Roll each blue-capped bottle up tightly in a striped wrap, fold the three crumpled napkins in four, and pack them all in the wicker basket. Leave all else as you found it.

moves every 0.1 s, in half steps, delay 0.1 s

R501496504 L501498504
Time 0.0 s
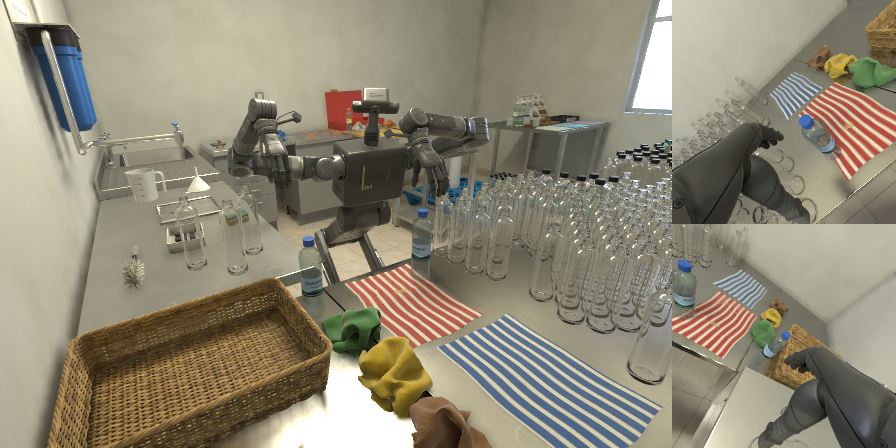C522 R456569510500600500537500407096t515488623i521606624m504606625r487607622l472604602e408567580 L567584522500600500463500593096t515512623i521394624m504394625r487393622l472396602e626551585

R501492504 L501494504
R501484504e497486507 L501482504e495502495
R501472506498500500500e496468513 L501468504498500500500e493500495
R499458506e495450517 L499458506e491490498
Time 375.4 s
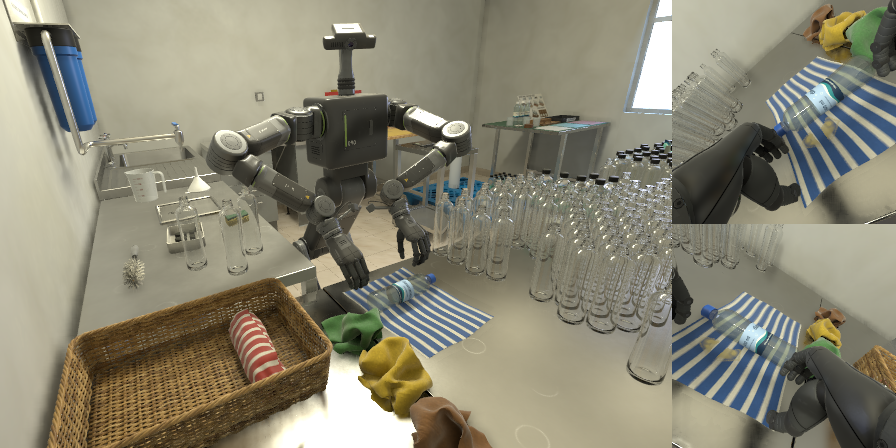C522 R509634474515599506552497415054t515513624i521581626m504582625r488582622l473584609e424543493 L553636503501600498447502585046t515484625i521423625m504423626r487422622l472420609e601552559

hold
R500508500 L501506504t500501500i500499500m500499500l500499500
R502518500 L501516504t500502500i500498500m500498500r500499500l500498500e499526506
R502528500 L501526504e501544514
R504532497 L502530502t500503500i500498500m500498500r500497500l500498500e499552516
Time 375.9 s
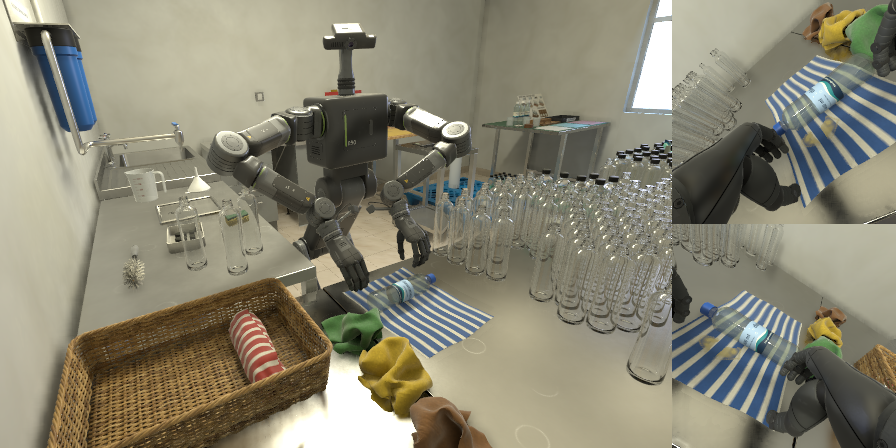C522 R509636474515599507553497415054t515513624i521581626m504582625r488582622l473584609e424544493 L553637503501600498447502585047t515484624i521422625m504422626r487422622l472419609e601554559

R502536498 L502534502t500502500i500498500
R502536498 L500534502t500502500i500498500m500498500l500498500
R502530498 L500528502
R502524500 L498522502
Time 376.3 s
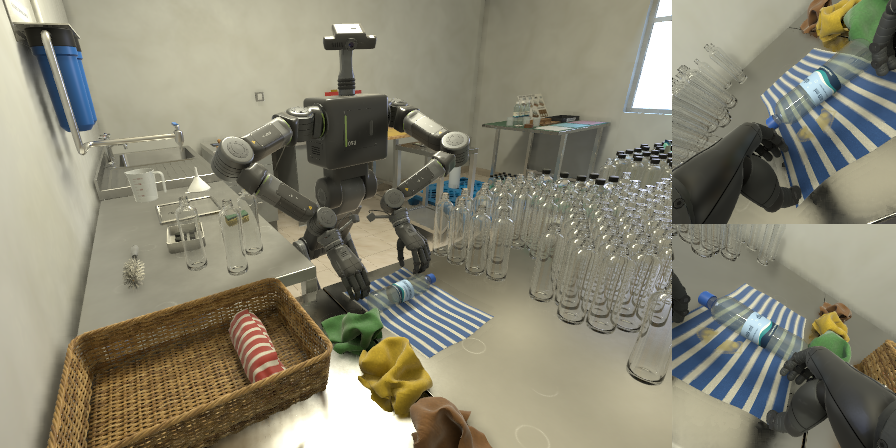C522 R510644473515599507553498415054t515513624i521581626m504582625r488582622l473584609e427548492 L553644503501600499447502585052t515487624i521420625m504420626r487419622l472417609e601562562

R502514502 L500512502
hold
hold
R498506502
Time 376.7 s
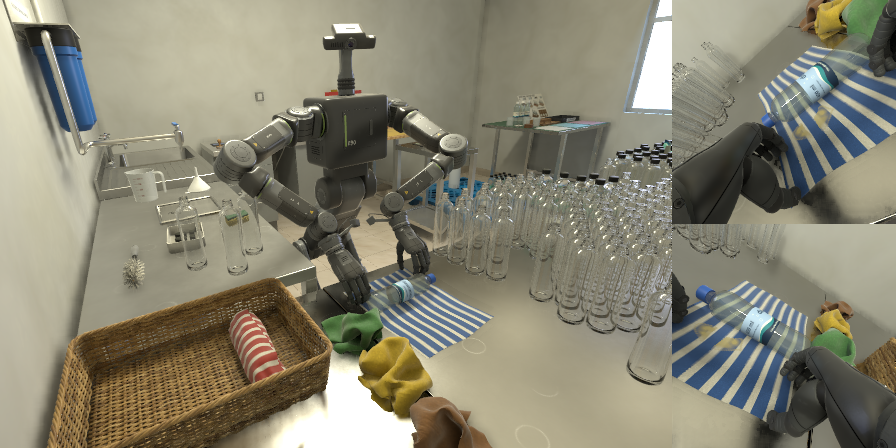C522 R510646473516599506553497415053t515513624i521581626m504581625r488582622l473584609e429550491 L553646503501600498447502585053t514487624i521419625m504419626r487419622l472416609e600563562

Rm500501501 Lt501501500
R500506502t501503500i500498499m500500501r500495500l499495500 Lt501497500i500501500m500501500r500504500l500505500
R500506500t501511499i500494499m500498500r500494500l499494500 L502506502t501490500i500505500m500503500r500506500l500507500
R502506498t502522497i500490499m500495500 L504506499t502481497i499510499m500505499
R502506498t502531493i500485498m500491499r500497500l500497500 L505506497t503470494i499515498m501508498
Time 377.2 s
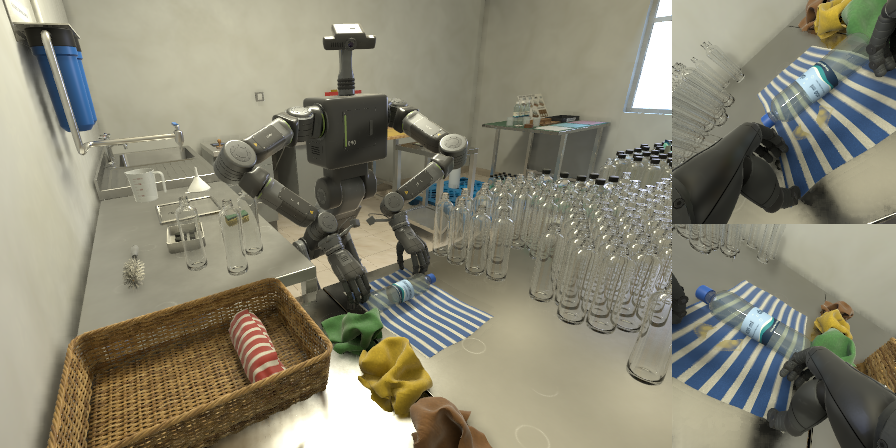C522 R510646473516599506553497415045t515518624i521577625m504580625r488577622l472579609e429550491 L553646503501600499447501585048t514484624i521422625m504420625r487423622l472422609e600563562

R502506498t502526492i500485497m500489498r500495500l500495500 L507506494t503470492i499515497m501510498r500504500l500504500
R502504500t501514496m500491499r500493500l500492500e509494494 L505504497t502482495i500512498m500509499r500507500l500506500
R502504500t499499502i500497500m500494500r500491500l500491500e509494494 L504502499t500493499i500507499m500508500r500508500l500508500
R502504500t498477507i500509503m500502502r499498500l500499500e505498497 L502500500t499504503i500502501r500508499l500508500
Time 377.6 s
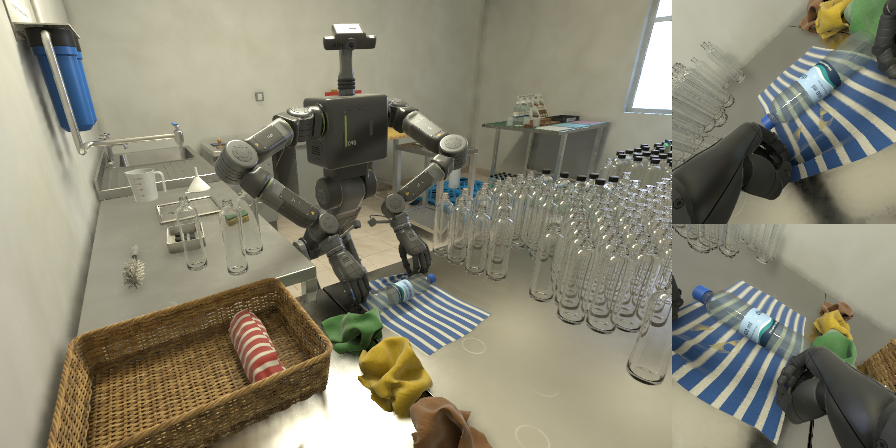C522 R511646471516599505553496415003t517547617i521561622m504568623r488572621l472572609e430550491 L554647501501600498447502585002t517453617i520439623m504432623r487429622l472427609e600564562

R500504500t498480506i500507503m500501502r500498500l501500500 L502500500t499506503m500503501r500507499l501507500
R500504500r500499500l500501500 L504500499t499508503i500499501r500506500l501506500
R502504500t499499502i500497501m500498502r500496501l500497500 L504502497t499506502m500501501
R502504498t500508499i500496499m500501501r500496500l500496500 L505502497t499505502
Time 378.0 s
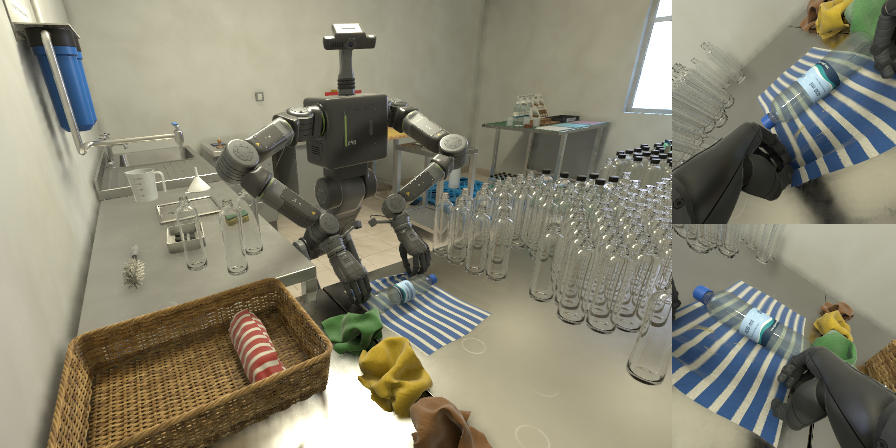C522 R511646470516599506553497415024t515528623i521568625m504566624r488568621l473571609e431549490 L554647501501600498447502585006t516460621i520441623m504437623r487438622l473436609e600564562

R502504498t502521494i500490497m500497499r500495500l500495500 L504502497t500497500i500501501m500501501r500501500l500501500
R502506498t503531488i499485495m500494498r500496500l500495500 L505502497t501489497i500505499m500503500r500501500
R502504498t502522490 L505502497t502481492i500510497m500505499r500502500l500502500
R502504498t501512495i500492498m500495499r500497501l500497500 L505502497t502483493i500509497m500505499r500503500l500503500
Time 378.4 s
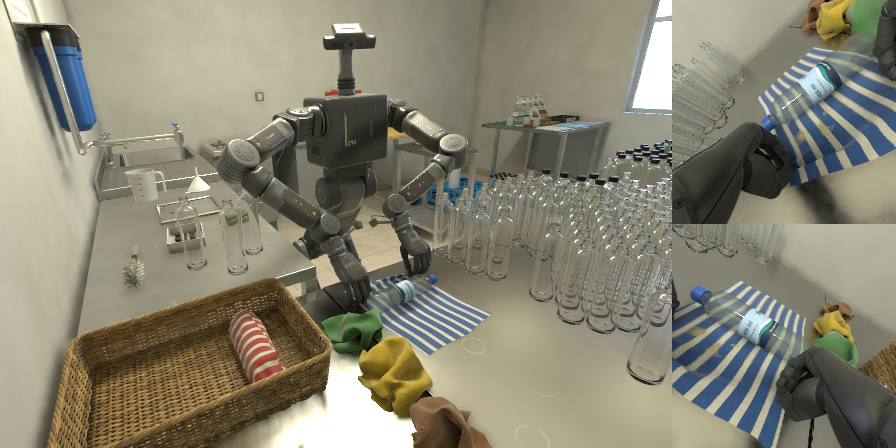C522 R512647469516599506553497415000t516549618i520558623m504561623r488562621l473564609e431549490 L555647500501600498447502585000t516456621i520443623m504440623r487440622l473438609e600563562

R502504500t501504499i500494498m500498500l500497500 L504502497t502483492i500510497m500505499r500503500
R502504500t502508497i500490497m500497500r499498501l500497500 L504502497t502483492i500512496m500504499r500503500l500503500
Rt502511495i499489496m500497500r499498501l500497500 L504502499t502483491m500503499r500503500l500503500
Rt502512494i499488496m500497499 Lt502484493
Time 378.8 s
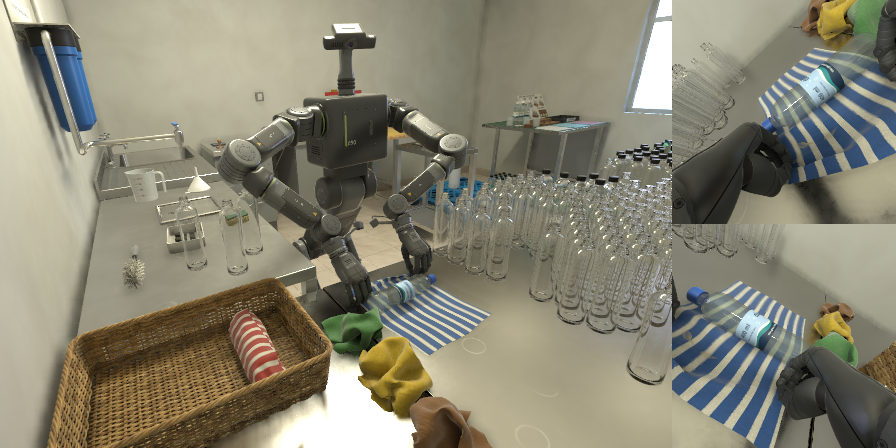C522 R513646469515599506553497415000t516550618i521558624m504557623r488558621l473561609e432549490 L555647499501600498447502585000t516454620i521443624m504445623r487443622l473441610e600563562

R498504502t502510496i500489497m500498500 Lt502490496i499510497r500502500l500502500
Rt501501500i500493499m500500501r500498500l500498500 Lt502488494i498511496m500503499
Rt500494503i500498500m500502502l500498500 Lt503485493i498513495m500505499r500502500l500502500
Rt499490504i500500501m500503502r500497500l500497500 Lt503484492
Rt500502499i500495498m500500501 Li499514494
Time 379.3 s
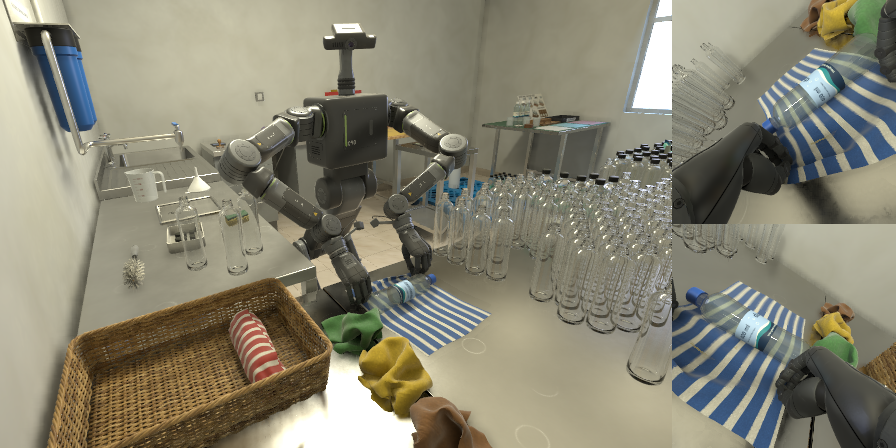C522 R513646468515599506553497415000t516548620i521557625m504556623r487556621l473558609e432549490 L555647499501600498447502585000t515451619i521444624m504445623r487446622l473444610e600563562

Rt502516493i499488495m500497499 Lm501505498r500501500l500501500
Rt503522489i499486494m500495498l500499500 Lt504484492i500515494
Ri499488495r500500501
Ri500487495 Lm500505498
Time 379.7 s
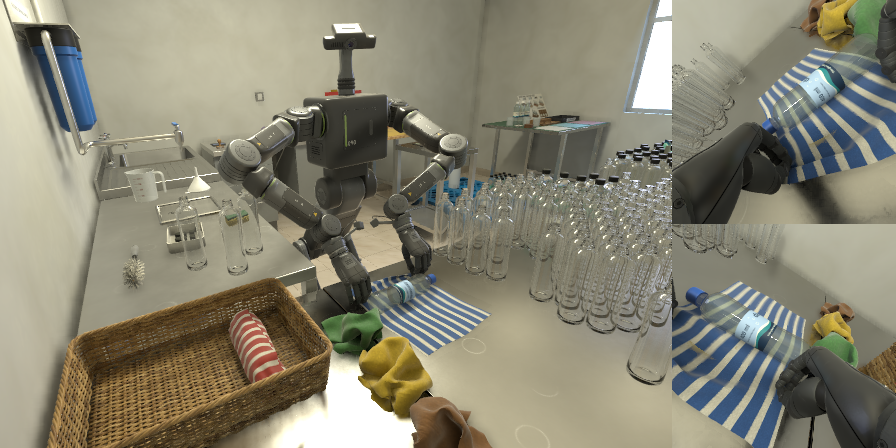C522 R513646468515599506553497415000t514548620i521555624m504555623r487554621l473556609e432549490 L555647499501600498447502585000t515451620i520444624m504445624r487448622l472446610e600563562

Rr500499501l500499500 Lt503483491r500501500
Lm500506498l500501500
Rm500496499
Rt504516492
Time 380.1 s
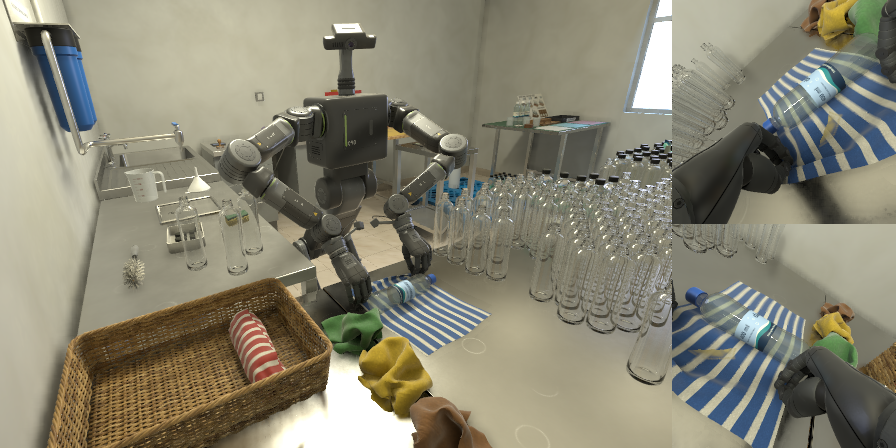C522 R513646468515599506553497415000t515550619i523555624m504554623r488553621l473555609e432549490 L556647499501600498447502585000t515451620i522445624m504446624r487448622l472446610e600563562

Li498515494
Rt504516492i497487494m501496498l500499500
Ri497486494r500499500
Rt504516491m501495498 Lt504482491r500501500
hold
